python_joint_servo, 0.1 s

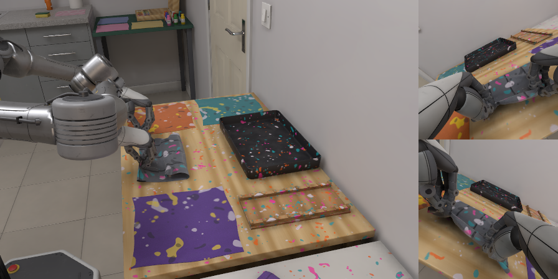R joints 82 51 -85 127 -136 73 -72, 504 -53 838, 1 21 -98, 100 0 1, 0, tips 18 49 132, 26 61 136, 7 59 134, -11 55 132. L joints 46 43 -55 140 32 -99 89, 516 82 872, -4 -18 -98, -100 0 4, 0, tips 18 -49 132, 24 -61 136, 6 -58 134, -11 -54 131. Torso joints 632. Base. Camera 524 -1007 1427, 17 85 -49, 97 -22 -4
right.servo_j([1.436, 0.882, -1.482, 2.219, -2.381, 1.272, -1.249])
right.gripper.move(0.000)
right.move_thumb(0.018, 0.049, 0.132)
right.move_index(0.026, 0.061, 0.136)
right.move_middle(0.007, 0.059, 0.134)
right.move_ring(-0.011, 0.055, 0.132)
left.servo_j([0.795, 0.753, -0.956, 2.445, 0.556, -1.730, 1.549])
left.gripper.move(0.000)
left.move_thumb(0.018, -0.049, 0.132)
left.move_index(0.024, -0.061, 0.136)
left.move_middle(0.006, -0.058, 0.134)
left.move_ring(-0.011, -0.054, 0.131)
torso.move(0.632)
base.move(0.000, 0.000, 0.000)

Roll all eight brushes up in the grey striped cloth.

right.servo_j([1.456, 0.912, -1.467, 2.201, -2.329, 1.235, -1.284])
right.gripper.move(0.001)
right.move_thumb(0.020, 0.071, 0.121)
right.move_index(0.022, 0.044, 0.128)
right.move_middle(0.006, 0.052, 0.131)
left.servo_j([0.790, 0.757, -0.938, 2.432, 0.562, -1.706, 1.544])
left.gripper.move(0.001)
left.move_thumb(0.021, -0.071, 0.121)
left.move_index(0.022, -0.043, 0.128)
left.move_middle(0.006, -0.052, 0.132)
left.move_ring(-0.011, -0.055, 0.131)
